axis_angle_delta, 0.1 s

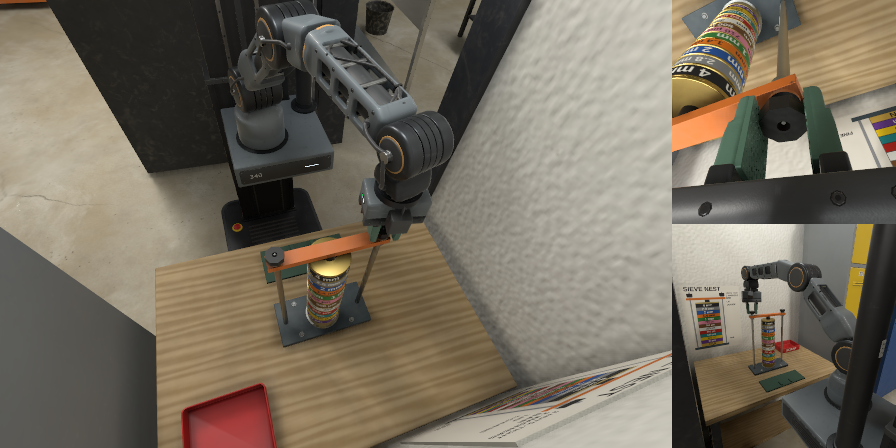R 604 121 362, -1 1 -100, 23 97 1, 29. Base. Camera 852 -89 807, -52 25 -82, 33 94 8

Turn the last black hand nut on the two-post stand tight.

position: 0.0 0.0 0.0; rotation: -0.02 0.02 -1.00 16.5; gripper: 0.0
base: 0.0 0.0 0.0
